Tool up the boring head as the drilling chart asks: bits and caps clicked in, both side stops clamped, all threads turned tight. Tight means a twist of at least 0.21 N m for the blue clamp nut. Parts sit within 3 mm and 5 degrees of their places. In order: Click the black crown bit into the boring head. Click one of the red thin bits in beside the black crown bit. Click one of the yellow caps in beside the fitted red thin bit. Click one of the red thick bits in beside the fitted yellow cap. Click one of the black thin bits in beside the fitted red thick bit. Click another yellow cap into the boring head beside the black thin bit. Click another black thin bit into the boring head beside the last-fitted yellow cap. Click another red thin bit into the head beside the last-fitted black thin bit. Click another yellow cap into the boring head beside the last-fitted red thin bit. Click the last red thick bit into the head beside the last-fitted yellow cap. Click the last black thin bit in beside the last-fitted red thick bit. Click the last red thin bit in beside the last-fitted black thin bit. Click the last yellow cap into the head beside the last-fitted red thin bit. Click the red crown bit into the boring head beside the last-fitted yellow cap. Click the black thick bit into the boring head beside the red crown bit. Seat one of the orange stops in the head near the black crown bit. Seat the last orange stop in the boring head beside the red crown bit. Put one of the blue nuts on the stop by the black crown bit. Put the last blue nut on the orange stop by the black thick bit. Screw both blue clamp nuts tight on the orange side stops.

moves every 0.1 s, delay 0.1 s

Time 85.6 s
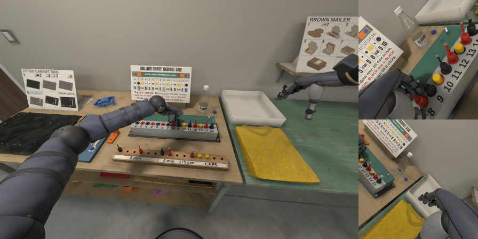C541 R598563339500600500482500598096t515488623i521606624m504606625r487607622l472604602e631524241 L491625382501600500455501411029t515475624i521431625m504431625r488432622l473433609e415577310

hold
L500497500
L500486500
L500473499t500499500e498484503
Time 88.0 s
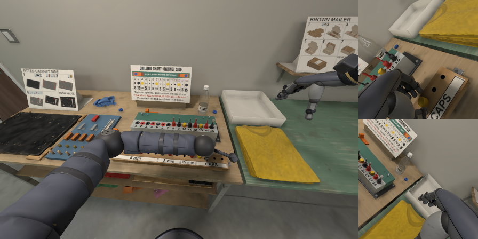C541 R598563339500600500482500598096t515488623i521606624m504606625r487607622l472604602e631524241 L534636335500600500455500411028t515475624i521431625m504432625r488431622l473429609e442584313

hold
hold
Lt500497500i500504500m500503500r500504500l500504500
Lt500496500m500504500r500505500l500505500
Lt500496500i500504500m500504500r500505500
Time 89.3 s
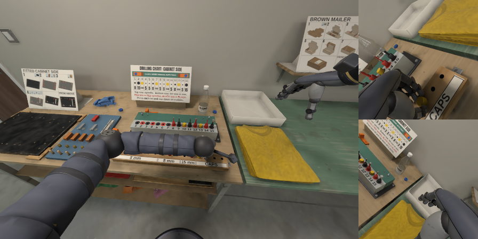C541 R598563339500600500482500598096t515488623i521606624m504606625r487607622l472604602e631524241 L534636334500600500455500411016t515471625i522439625m504441626r488444622l472441609e441584313

L500486500t501485495i499508497m500504498
L500471501t502485495i499510497
L499457501t502485495
L498450501e500472507
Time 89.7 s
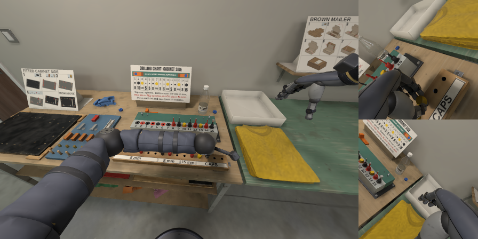C541 R598563339500600500482500598096t515488623i521606624m504606625r487607622l472604602e631524241 L534630335500600500455500411013t515467624i521439626m504439625r488445622l472443609e441582314

L492451507t501485495i499511496m500506497e495472506
L483458516t502483495i499512496e485477504
L471475526e474485501
L463489534t502482494
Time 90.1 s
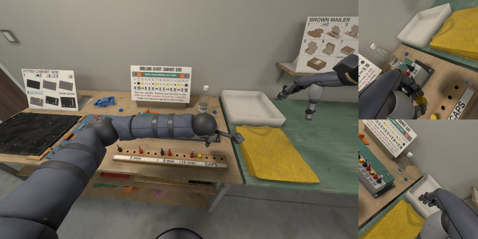C541 R598564339500600500482500598096t515488623i521606624m504606625r487607622l472604602e631524241 L531611338500600500455500411013t515467624i521439626m503440625r488445622l472443609e438571316

L459497538i500512496
L459498538i500513496
L459498538t502480493i499513495
L459498538i499514495m501506498
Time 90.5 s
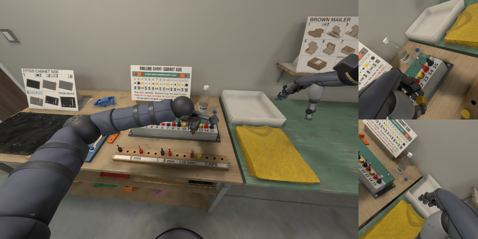C541 R598563339500600500482500598096t515488623i521606624m504606625r487607622l472604602e631524241 L515607353500600500455500411012t515467624i522439626m503439625r488445622l472443609e424570314

L459498538
L459498538i499513495e480495494
L459498538e482494494
L461500536
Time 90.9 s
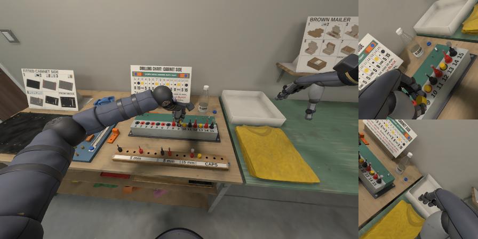C541 R598563339500600500482500598096t515488623i521606624m504606625r487607622l472604602e631524241 L497607369500600500455500411012t515467624i522439626m504439625r488445622l472443609e414569311

L469513529
L478526520
L488529510
L496524503
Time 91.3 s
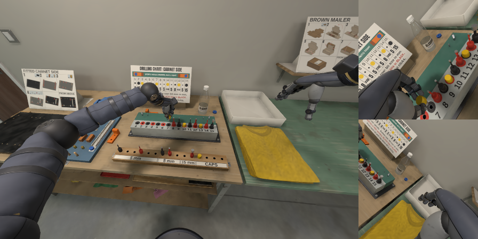C541 R598564339500600500482500598096t515488623i521606624m504606625r487607622l472604602e631524241 L483612382500600500455500411012t515467624i521439625m504439625r488445622l472443609e410571309

L500514500
hold
hold
L501500498
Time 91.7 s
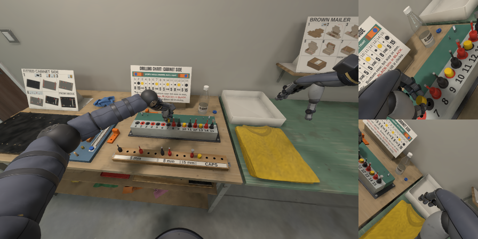C541 R598564339500600500482500598096t515488623i521606624m504606625r487607622l472604602e631524241 L482618383500600500455500411012t515467624i521439625m504439625r488445622l472443609e410574309

L502501497
L502503498
L501504499
L500505499
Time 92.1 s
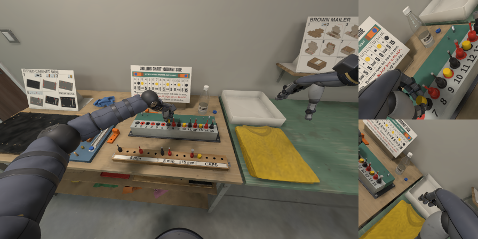C541 R598564339500600500482500598096t515488623i521606624m504606625r487607622l472604602e631524241 L483619382500600500455500411012t515467624i521439625m504439625r488445622l472443609e410574309

L500505500
L500504500
hold
hold
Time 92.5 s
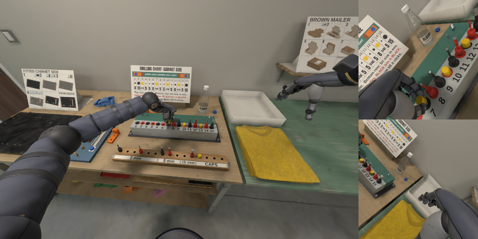C541 R598564339500600500482500598096t515488623i521606624m504606625r487607622l472604602e631524241 L483621382500600500455500411012t515467624i521439625m504439625r488445622l472443609e410575308

hold
L500505500t503473489i499517494m500509496
L500511500t503472488i499518493m501510496
L500514500t503471487i498519492m501511495r500501500l500501500
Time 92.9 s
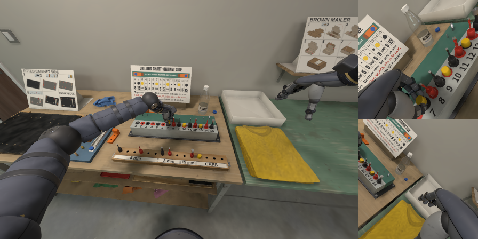C541 R598564339500600500482500598096t515488623i521606624m504606625r487607622l472604602e631524241 L483622382500600500455500411012t515467624i522439625m504439625r488445622l472443609e410576308

L500513500
L500512500
L500513500
L500513501
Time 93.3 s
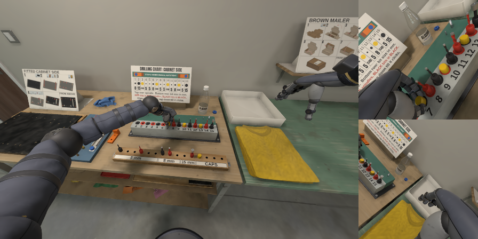C541 R598563339500600500482500598096t515488623i521606624m504606625r487607622l472604602e631525242 L483625383501600501455501411012t513467624i520441625m504440625r488445622l472444609e410578309

Lt505468486i500517494m501509497
L499508500
L499504500
L500502501
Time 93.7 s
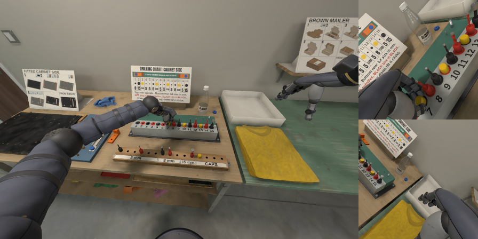C541 R598563339500600500482500598096t515488623i521606624m504606625r487607622l472604602e631525241 L483625382500600501455501411012t514467624i521440625m504439625r488446622l472444609e410578309

L500500501e501496502
L500500500e500494502
Le500497501
hold
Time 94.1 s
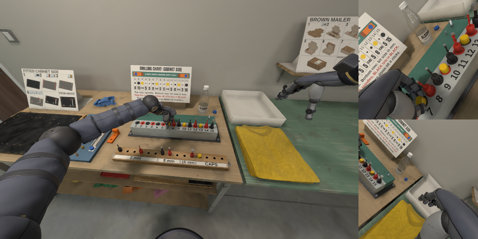C541 R598563339500600500482500598096t515488623i521606624m504606625r487607622l472604602e631524241 L483624382500600501455501411012t514467624i521440625m504439625r488446622l472444609e410576308

Lt504472488i499516493
Lt503477492i499513495m500507497
Lt501492498i500505499m500503499
Lt500501500i500499500m500499500r500499500l500499500
Lt500502500i500498500m501498500r500497500l500497500
L500500500t500502500i500496500m500496500r500496500l500496500
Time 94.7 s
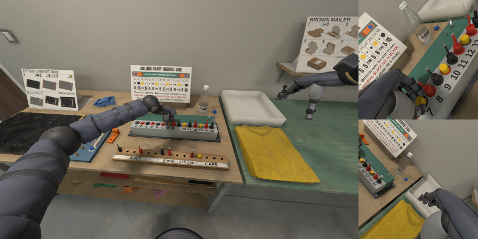C541 R598563339500600500482500598096t515488623i521606624m504606625r487607622l472604602e631524241 L483624382500600500455501411014t514468624i521440626m503439625r488445622l472444609e410576308

Lt500503500i500496500m500496500r500495500l500495500
Lt501506500i500493500m500493500r500488500l499489500
Lt501505500i500495500m500496500r500490500l500491500
Lt501503500l500492500
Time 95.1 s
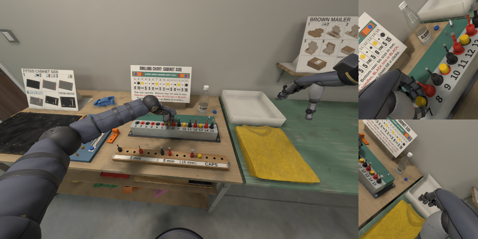C541 R598563339500600500482500598096t515488623i521606624m504606625r487607622l472604602e631524241 L483624382500600500455500411023t514472624i521435626m504434625r488438622l472437609e410576308

hold
Lr500499500
hold
L500498500t500499500
L500487500
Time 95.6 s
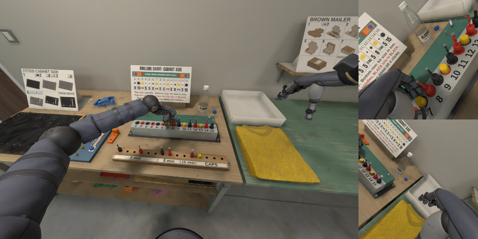C541 R598563339500600500482500598096t515488623i521606624m504606625r487607622l472604602e631524241 L483624382500600500455500411029t515475624i521432626m504431625r488431622l472429609e410576308

L500475498
L501468490
L502470478
L503483465
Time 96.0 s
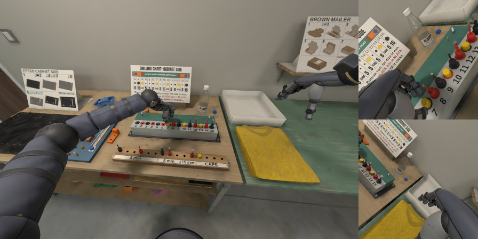C541 R598563339500600500482500598096t515488623i521606624m504606625r487607622l472604602e631524241 L483615380500600500455500411028t515475624i521431626m504431625r488431622l472429609e409572308

L503499455499500500500
L504507450e481502489
L504508449e484502490
L504508450
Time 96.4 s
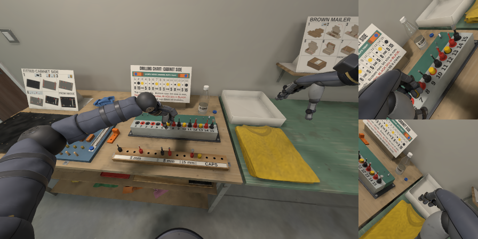C541 R598563339500600500482500598096t515488623i521606624m504606625r487607622l472604602e631524241 L485612363500600500455501411028t515474624i521431626m504431625r488431622l472429609e401572305

L504511451
L503521460
L503533470
L501539484
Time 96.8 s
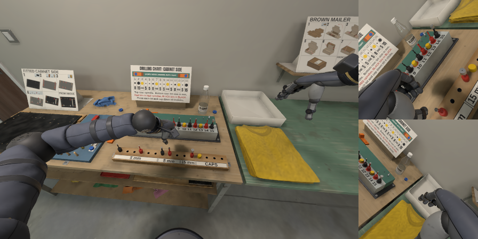C541 R598563339500600500482500598096t515488623i521606624m504606625r487607622l472604602e631524241 L486618343500600500455501411028t515475624i521431626m504431625r488431622l472429609e396576301

L500538495
L500531500
L500524500e501508497
L500513500
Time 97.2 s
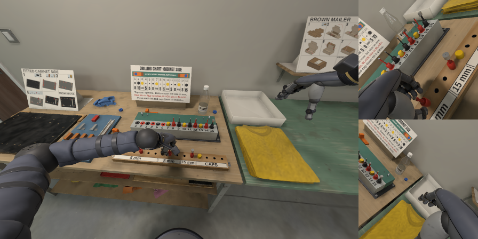C541 R598563339500600500482500598096t515488623i521606624m504606625r487607622l472604602e631524241 L487633339500600500455500411028t515475624i521431626m504431625r488431622l472429609e396584298

hold
hold
hold
Lt500495500i500506500m500505500r500505500l500505500
hold
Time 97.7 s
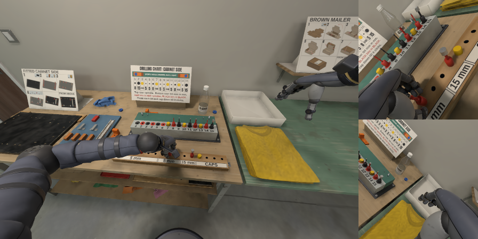C541 R598564339500600500482500598096t515488623i521606624m504606625r487607622l472604602e631524241 L487636339500600500455500411028t515474624i521432626m504431625r488431622l472429609e396585297

Li500506500m500505500r500505500l501505500
Lt500496500i500506500m500505500r500506500l501505500
Lt500496500i500506500m500505500r500505500l500505500
Lt500501500i500507500m500506500r500506500l500505500
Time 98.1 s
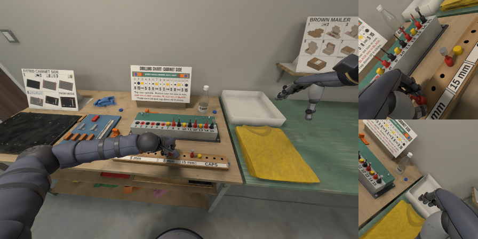C541 R598564339500600500482500598096t515488623i521606624m504606625r487607622l472604602e631524241 L487636339500600500455500411015t515470624i522439626m504438626r488439622l473436609e396585297

Li499501499m500506500r500506500l500505500
Lm500506500r500506500l500505500
Lm500506500r500506500l500505500
Lt501494499i500505499m500501499l500506500
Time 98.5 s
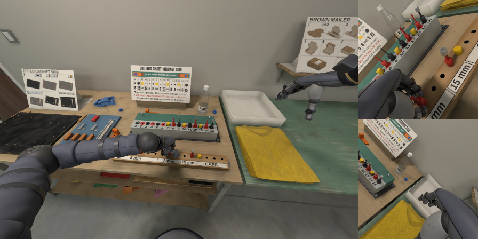C541 R598564339500600500482500598096t515488623i521606624m504606625r487607622l472604602e631524241 L487636339500600500455500411014t515472625i521440625m504445626r488446622l472442609e396585297

Lt501487497i500509498m501502498
Lt502480494i500511497m501504497
L500493499t501483495
L500479500t501483495i499511497m500505498r500501500l500501500
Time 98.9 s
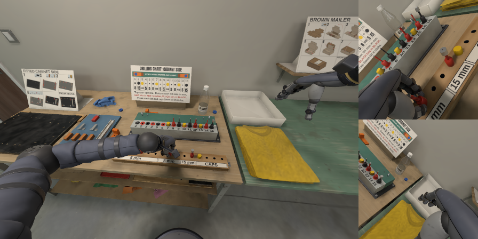C541 R598564339500600500482500598096t515488623i521606624m504606625r487607622l472604602e631524241 L487636339500600500455500411010t515469624i522441626m504445625r488449622l472448609e396585297

L500465502i499512496
L499455503t502484495
L496457514t502482494i499513495m501506497
L491471532t503480493i498514495m501506497
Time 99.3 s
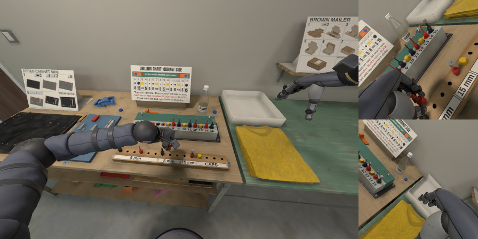C541 R598564339500600500482500598096t515488623i521606624m504606625r487607622l472604602e631524241 L486621340500600500455500411010t514468624i522442626m504446625r488450622l472448609e396579299

L488485546t503478492i498515494m501507497e501486505
L486493552e505490506
L486496552i498516494e508493507
L486497552e511496508
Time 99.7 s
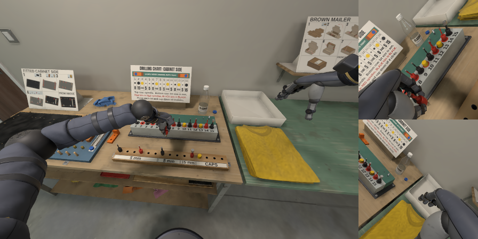C541 R598563339500600500482500598096t515488623i521606624m504606625r487607622l472604602e631524241 L481615359500600499455499411009t515468624i522441626m504446626r488450622l472448609e397573302

L487497551e513495509
L487498549
L490504537
L495512518
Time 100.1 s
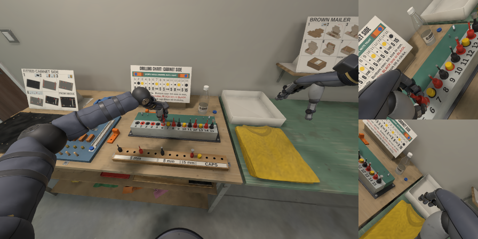C541 R598564339500600500482500598096t515488623i521606624m504606625r487607622l472604602e631524241 L475614380500600499455499411009t515468624i520441626m504446626r488450622l472448609e403571306

L498514505
L499508500
hold
hold
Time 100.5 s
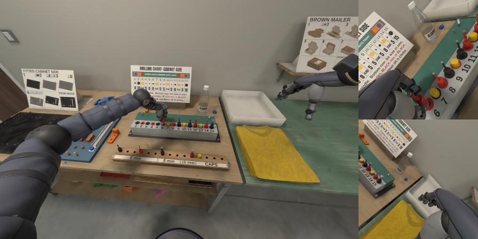C541 R598563339500600500482500598096t515488623i521606624m504606625r487607622l472604602e631524241 L475618383500600500455500411009t515468624i520441626m504446626r488450622l472448609e405573307

L500502500501500500500
L500503501502500500500
L500504501
L500504500
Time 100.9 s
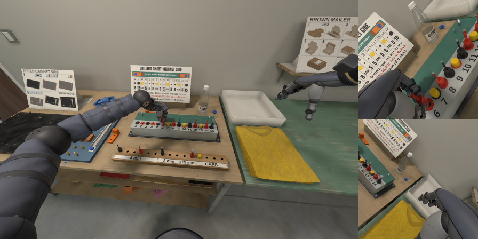C541 R598564339500600500482500598096t515488623i521606624m504606625r487607622l472604602e631524241 L475619384500600501455501411009t515468624i520441626m504446626r488450622l472448609e405573306

L500505500i500517493
L500505500
L500503500
L500502499
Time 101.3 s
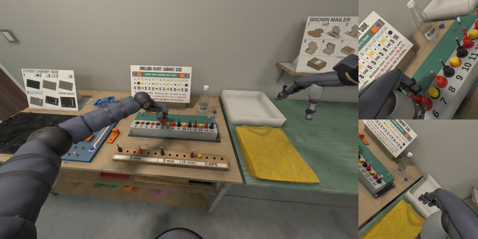C541 R598564339500600500482500598096t515488623i521606624m504606625r487607622l472604602e631524241 L475621384500600502455501411009t515468624i523442626m504446626r488450622l472448609e405574306

hold
hold
L500507500t503476491i497519492m500507496
L500513500t504471488i497521490m500508495
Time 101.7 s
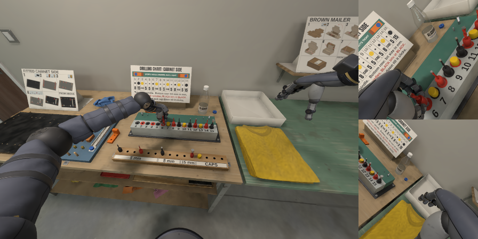C541 R598564339500600500482500598096t515488623i521606624m504606625r487607622l472604602e631524241 L475621384500600502455502411009t515468624i523442626m504446626r488450622l472448609e405575306

L500517500
L500517500t505471488i494521491
L501517500t506471487i491513494
L501517500499500500500
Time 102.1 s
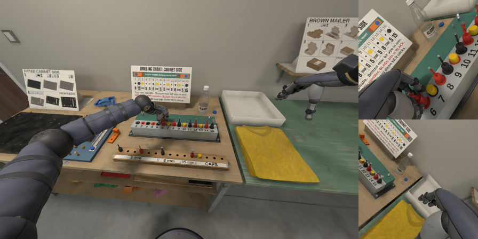C541 R598563339500600500482500598096t515488623i521606624m504606625r487607622l472604602e631525242 L475624384501600502455502411002t510465623i529447624m504448624r488450622l472448609e405576307

L501516501
L501514502
L501508501i497520492m501506498
L501504500
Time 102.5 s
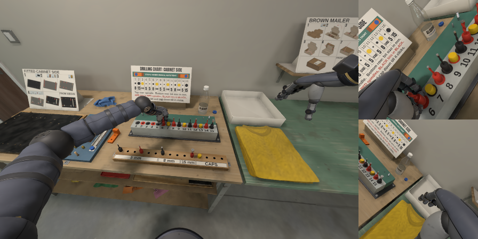C541 R598563339500600500482500598096t515488623i521606624m504606625r487607622l472604602e631525242 L475625384501600502455503411004t508464622i522441626m504449623r488450622l472448609e405577306

L501501501
L501499501
hold
L502499500
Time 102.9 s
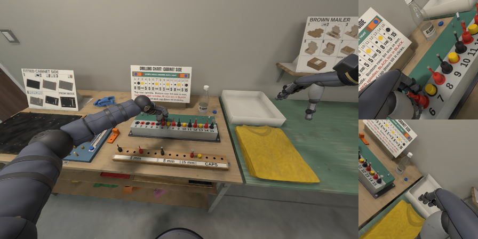C541 R598563339500600500482500598096t515488623i521606624m504606625r487607622l472604602e631524241 L474625383501600501455501411004t509464622i522441626m504449623r488450622l472448609e405577306

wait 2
Lt505486496i498510497m500503499
Lt499500500i500501500m500501500
Lt500501500i500499500m500498500r500498500l500498500
Lt500502500i500498500m500497500r500497500l500497500
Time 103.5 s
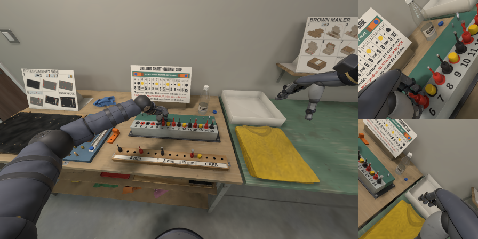C541 R598563339500600500482500598096t515488623i521606624m504606625r487607622l472604602e631524241 L474625384501600501455502411007t508466623i522440627m503449624r488450622l472448609e405577306

Lt501503499i500496499m500495500r500495500l500495500
Lt502507500i500492499m500490500r500492499l499490500
Lt505510501i499492499m500487500r500488500l500488500
Lt506509502i499495500m501487502r500491500
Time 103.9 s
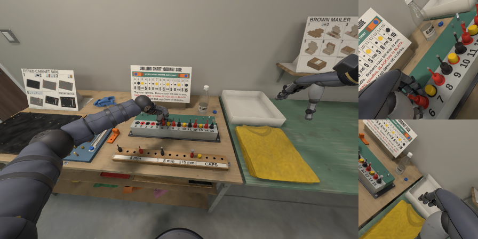C541 R598564339500600500482500598096t515488623i521606624m504606625r487607622l472604602e631524241 L475625383501600501455501411019t509472623i522434626m503441623r488443621l472440609e405577306

Lt505502502i499499500m501493502r500490500l500491500
Lt502498501l500494500
L499498500t501497500r500496500
L499495500499500500500l501499500
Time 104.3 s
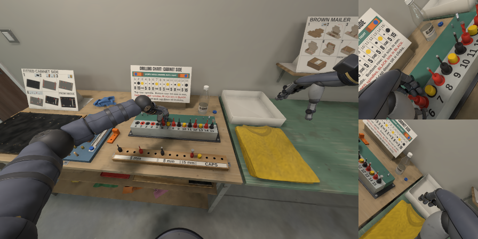C541 R598564339500600500482500598096t515488623i521606624m504606625r487607622l472604602e631524241 L475625383501600501455501411029t514476625i521431626m504431625r488431621l472430609e405577306

L499494499
L500497499499500501500
hold
L500500500
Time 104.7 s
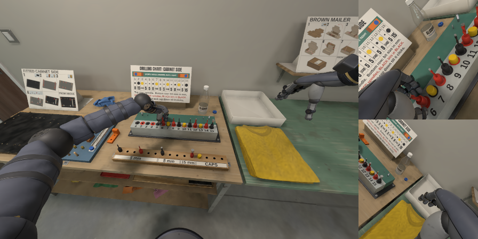C541 R598563339500600500482500598096t515488623i521606624m504606625r487607622l472604602e631524241 L475623383500600500455500411028t515475624i521431626m504431625r488431622l473429609e405576306

hold
Lt500495500i500506500m500505500r500505500l500505500
hold
Li500506500m500505500r500505500l500505500
Lt500496500i500506500m500506500r500505500l500505500
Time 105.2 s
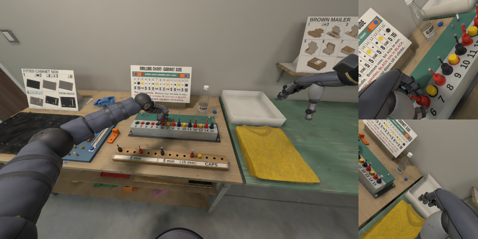C541 R598564339500600500482500598096t515488623i521606624m504606625r487607622l472604602e631524241 L474623383500600500455500411020t515471624i521436626m504435626r488435622l473433609e405576306

Lt500496500i500506500m500505500r500505500l500505500
Lt500501500m500506500r500505500l500505500
Li500501499m500506500r500505500l500505500
Lm500506500r500505500l500505500
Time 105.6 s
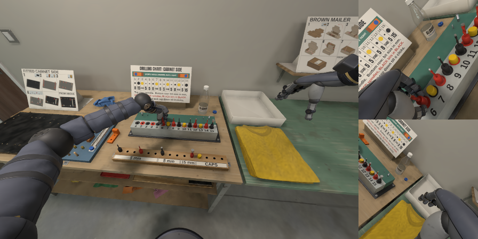C541 R598564339500600500482500598096t515488623i521606624m504606625r487607622l472604602e631524241 L474623383500600500455500411014t515471625i521440626m504442626r488441622l472439609e405576306

Lm500503500r500505500l500505500
Lt501487497i499509498m500503498r500505500l500505500
Lt502475492i499515496m500505496
Lt504468487i499518493m500508495
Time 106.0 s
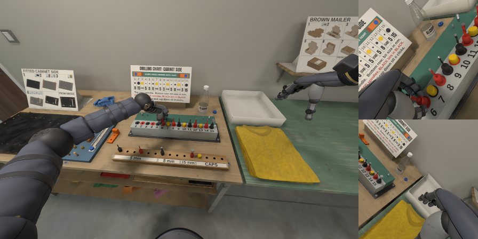C541 R598564339500600500482500598096t515488623i521606624m504606625r487607622l472604602e631524241 L474623383500600500455500411011t515470624i521441626m504445626r488447622l472446609e405576306

L500501500t503476491i499515494m500507496
L500503501i498517494m501508497r500502500l500501500
L500507501t503476491i497519493
L499512500t503473489i497521492m501508497
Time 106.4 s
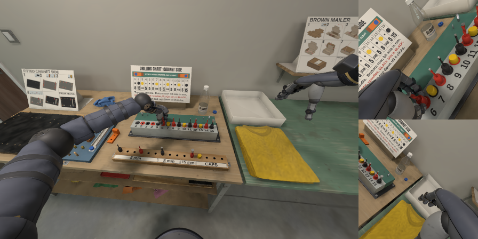C541 R598563339500600500482500598096t515488623i521606624m504606625r487607622l472604602e631524241 L474623384500600500455500411009t515467624i522441626m504446625r488449622l472447609e405576306

L499516500t504469486i498522490m500508496
L499520500t504467485i499523490
L500518500i501524489
L500516500i498521491
